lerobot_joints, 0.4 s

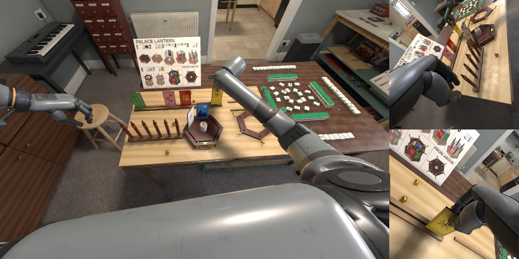R joints 35 38 -32 90 26 -71 42, 686 -225 148, 1 0 -100, 100 -7 1, 0, tips 16 38 123, 24 54 125, 6 54 124, -13 40 60. L joints -18 84 24 123 108 -66 -32, 451 349 264, 1 0 -100, -57 82 -1, 11, tips 16 -33 124, 25 -61 125, 6 -60 124, -13 -40 66. Torso joints 645. Base. Head -8 58. Camera 119 -10 646, 53 -8 -84, -14 -99 0
{"right_j1.pos": 35.0, "right_j2.pos": 37.9, "right_j3.pos": -32.2, "right_j4.pos": 90.5, "right_j5.pos": 26.2, "right_j6.pos": -71.0, "right_j7.pos": 41.8, "right_grip.pos": 0, "right_thumb_x.pos": 16.3, "right_thumb_y.pos": 38.4, "right_thumb_z.pos": 122.8, "right_index_x.pos": 24.1, "right_index_y.pos": 53.8, "right_index_z.pos": 124.6, "right_middle_x.pos": 5.6, "right_middle_y.pos": 53.6, "right_middle_z.pos": 124.1, "right_ring_x.pos": -13.2, "right_ring_y.pos": 40.1, "right_ring_z.pos": 60.1, "left_j1.pos": -17.7, "left_j2.pos": 84.0, "left_j3.pos": 23.8, "left_j4.pos": 122.9, "left_j5.pos": 108.3, "left_j6.pos": -65.9, "left_j7.pos": -32.1, "left_grip.pos": 12, "left_thumb_x.pos": 16.3, "left_thumb_y.pos": -32.8, "left_thumb_z.pos": 123.6, "left_index_x.pos": 24.7, "left_index_y.pos": -60.7, "left_index_z.pos": 125.1, "left_middle_x.pos": 5.6, "left_middle_y.pos": -60.4, "left_middle_z.pos": 124.4, "left_ring_x.pos": -13.1, "left_ring_y.pos": -40.0, "left_ring_z.pos": 66.3, "t1.pos": 645.0, "forward.pos": 0.0, "left.pos": 0.0, "turn_left.pos": 0.0, "pan.pos": -8.3, "tilt.pos": 57.6}

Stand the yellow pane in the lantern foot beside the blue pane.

{"right_j1.pos": 35.7, "right_j2.pos": 38.2, "right_j3.pos": -31.5, "right_j4.pos": 91.4, "right_j5.pos": 26.9, "right_j6.pos": -72.6, "right_j7.pos": 41.5, "right_grip.pos": 0, "right_thumb_x.pos": 20.7, "right_thumb_y.pos": 68.1, "right_thumb_z.pos": 108.2, "right_index_x.pos": 23.1, "right_index_y.pos": 37.1, "right_index_z.pos": 117.2, "right_middle_x.pos": 5.6, "right_middle_y.pos": 38.9, "right_middle_z.pos": 116.0, "right_ring_x.pos": -13.2, "right_ring_y.pos": 41.1, "right_ring_z.pos": 58.1, "left_j1.pos": -17.7, "left_j2.pos": 84.0, "left_j3.pos": 23.9, "left_j4.pos": 123.0, "left_j5.pos": 108.3, "left_j6.pos": -65.9, "left_j7.pos": -32.1, "left_grip.pos": 12, "left_thumb_x.pos": 16.3, "left_thumb_y.pos": -32.6, "left_thumb_z.pos": 123.6, "left_index_x.pos": 24.4, "left_index_y.pos": -60.8, "left_index_z.pos": 125.0, "left_middle_x.pos": 5.6, "left_middle_y.pos": -59.9, "left_middle_z.pos": 124.4, "left_ring_x.pos": -13.3, "left_ring_y.pos": -40.3, "left_ring_z.pos": 65.7, "t1.pos": 645.0, "forward.pos": 0.0, "left.pos": 0.0, "turn_left.pos": 0.0, "pan.pos": -8.3, "tilt.pos": 57.6}
